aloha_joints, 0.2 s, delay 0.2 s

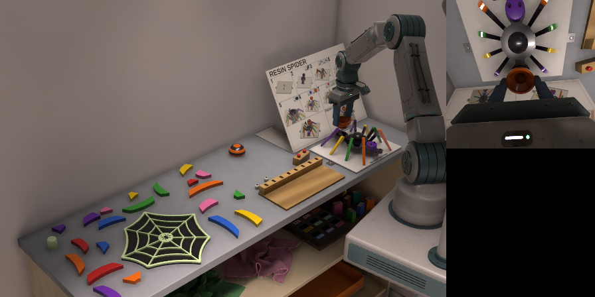R joints 47 42 11 89 -9 50 -23, 501 -361 91, 0 0 -100, 17 99 0, 57. Torso joints 542. Base. Camera -400 1453 1108, 54 -68 -50, -78 -62 0
[0.815, 0.729, 0.187, 1.555, -0.156, 0.874, -0.405, 0.52, 0.542, 0.000, 0.000, 0.000]

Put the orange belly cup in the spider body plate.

[0.826, 0.753, 0.203, 1.575, -0.181, 0.826, -0.378, 0.43, 0.541, 0.000, 0.000, 0.000]
